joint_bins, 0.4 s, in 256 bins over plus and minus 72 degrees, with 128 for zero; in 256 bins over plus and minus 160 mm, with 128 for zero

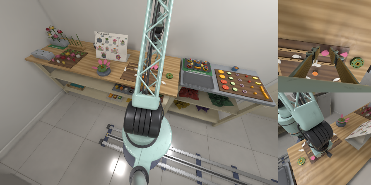R joints 83 46 98 1 43 6, 136 -768 78, 0 12 -99, -100 -1 0, 45. Torso joints 166. Base. Camera 2 141 745, 18 -55 -81, -95 -31 0

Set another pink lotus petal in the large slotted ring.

128 127 131 128 125 128 65 128 128 128 128
